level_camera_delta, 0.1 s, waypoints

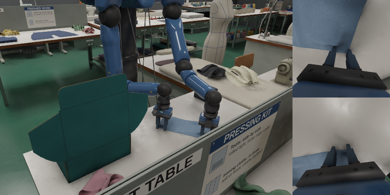R 105 708 1015, -1 100 -3, -93 0 37, 33. L 332 708 939, -2 100 -4, 93 0 -36, 33. Base. Camera 724, 1 46 89, 100 -3 0

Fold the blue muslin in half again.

R500482501502500499503 L501483501499500500503 B500500500
